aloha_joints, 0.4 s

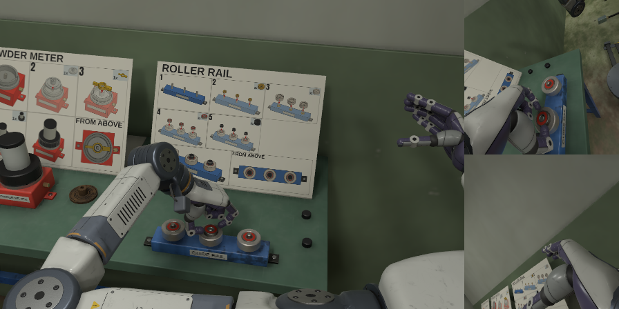R joints 31 19 -22 138 15 -54 99, 499 -32 1179, 38 92 4, 87 -38 31, 96, tips 15 -12 123, 21 106 124, 4 106 125, -13 107 122, -28 104 102. L joints 57 82 -52 107 114 -70 -48, 454 347 938, 1 0 -100, -37 93 0, 18, tips 17 -24 107, 17 -69 108, 6 -45 63, -10 -43 56, -22 -42 51. Torso joints 623. Base. Camera -279 346 1640, 82 -4 -57, -4 -100 2
[0.989, 1.433, -0.903, 1.876, 1.990, -1.220, -0.842, 0.19, 0.017, -0.024, 0.107, 0.017, -0.069, 0.108, 0.006, -0.045, 0.063, -0.010, -0.043, 0.056, -0.022, -0.042, 0.051, 0.549, 0.330, -0.384, 2.416, 0.270, -0.935, 1.729, 1.00, 0.015, -0.012, 0.123, 0.021, 0.106, 0.124, 0.004, 0.106, 0.125, -0.013, 0.107, 0.122, -0.028, 0.104, 0.102, 0.623, 0.000, 0.000, 0.000]

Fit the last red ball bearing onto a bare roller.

[1.000, 1.431, -0.894, 1.876, 1.992, -1.237, -0.831, 0.21, 0.017, -0.022, 0.107, 0.017, -0.070, 0.108, 0.006, -0.043, 0.071, -0.010, -0.040, 0.062, -0.021, -0.040, 0.056, 0.549, 0.330, -0.384, 2.416, 0.271, -0.935, 1.729, 1.00, 0.015, -0.012, 0.123, 0.021, 0.106, 0.124, 0.004, 0.106, 0.125, -0.013, 0.107, 0.122, -0.028, 0.104, 0.102, 0.623, 0.000, 0.000, 0.000]
